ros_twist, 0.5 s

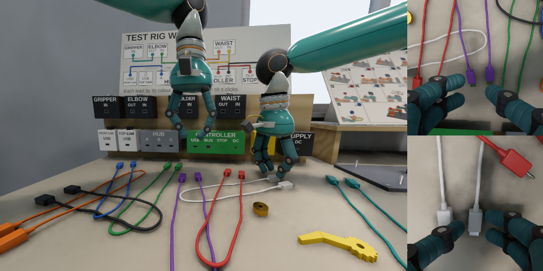R 474 -238 33, 3 -11 -99, 98 19 1, 21, tips 0 -20 145, 12 18 146, -12 18 146. L 488 -40 128, 0 0 -100, 25 97 0, 21, tips 0 19 145, 12 -19 147, -12 -19 147. Base. Head -9 9. Camera 187 -15 169, 97 -16 -16, -16 -99 0

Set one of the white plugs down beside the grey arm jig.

right_twist: {linear: {x: -0.002, y: 0.001, z: -0.024}, angular: {x: 0.00, y: 0.00, z: 0.02}}
right_gripper: {position: 0.021}
right_thumb: {thumb_x: 0.000, thumb_y: 0.000, thumb_z: 0.000}
right_index: {index_x: 0.000, index_y: 0.000, index_z: 0.000}
right_middle: {middle_x: 0.000, middle_y: 0.000, middle_z: 0.000}
left_twist: {linear: {x: 0.000, y: 0.000, z: 0.000}, angular: {x: 0.00, y: 0.00, z: 0.00}}
left_gripper: {position: 0.021}
left_thumb: {thumb_x: 0.000, thumb_y: 0.000, thumb_z: 0.000}
left_index: {index_x: 0.000, index_y: 0.000, index_z: 0.000}
left_middle: {middle_x: 0.000, middle_y: 0.000, middle_z: 0.000}
cmd_vel: {linear: {x: 0.000, y: 0.000}, angular: {z: 0.000}}
head: {pan: 0.00, tilt: 0.00}
